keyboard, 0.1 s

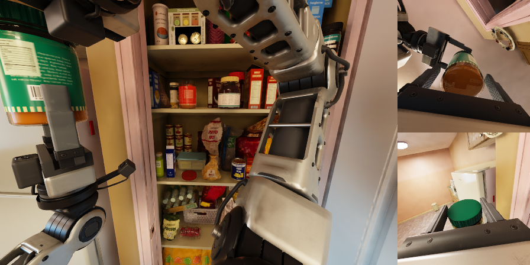R -204 -101 188, -90 7 44, 44 0 90, 73. L -206 -9 190, 0 -100 0, -79 0 61, 103. Camera 1311, 0 21 98, 100 0 0

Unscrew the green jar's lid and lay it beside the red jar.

R> x10 L> d1 x40
